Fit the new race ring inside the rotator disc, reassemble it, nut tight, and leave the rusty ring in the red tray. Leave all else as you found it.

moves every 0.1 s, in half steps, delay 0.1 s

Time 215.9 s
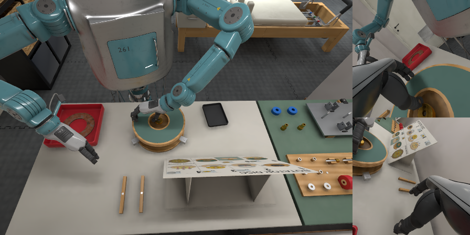C556 R428650313500600500584500446084t515497624i521593628m504598625e343594358 L476662354478597498597522507056t515484624i524414625m506414625e553578391

Ri500505498 L514502517t504508501
Ri501505498 L517502511t500508500
Ri501504498 L520502506t498508500
Ri501504498 L518500499t496507500
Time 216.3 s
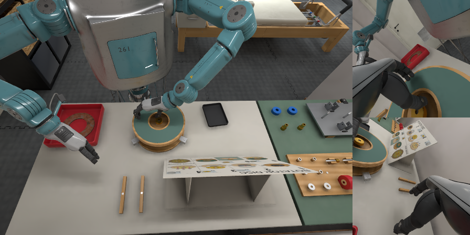C556 R428650313500600500584500446084t515497624i521593628m504598625e343594358 L479662358478597499597522508061t522490625i524414625m506414625e556577393

Ri500504498 L518500493t494506500
Ri500504498 L516502487t493505500
Ri500504498 L513502482t492504499
Ri500504498 L507500476t491502499
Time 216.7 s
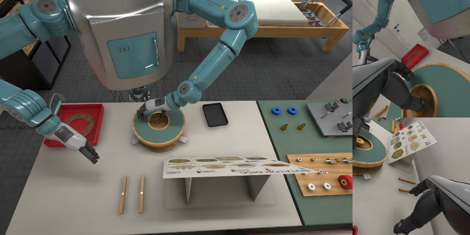C556 R428650313500600500584500446084t515497624i521593628m504598625e343594358 L482662357477597499597523508067t522495625i524414625m506414625e558578394

Ri500504498 L499500473t490499499
Ri500505498 L490500476t490495500
Ri500505498 L483500480t490493500
Ri500505498 L482500487t493491500
